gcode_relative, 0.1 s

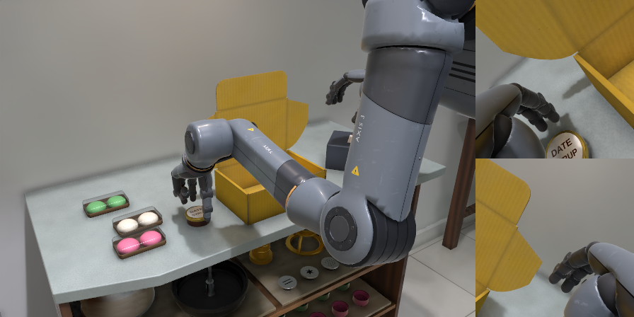R 519 -1 196, 29 26 -92, 89 28 36, 66, tips 17 5 124, 27 88 125, 6 88 125, -16 89 121. L 452 406 42, -1 0 -100, -98 -20 1, 75, tips 17 -1 123, 28 -93 125, 6 -93 125, -13 -40 67. Base. Camera -350 587 522, 86 -30 -41, -34 -94 -2

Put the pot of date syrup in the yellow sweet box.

T2 G91 G1 X0.6 Y-0.2 Z-7.9 A0.0 B0.0 C0.0 S54.0
T2 M100 (thumb) 0.1 -4.7 0.0
T2 M100 (index) 0.0 4.4 0.0
T2 M100 (middle) 0.0 4.6 0.0
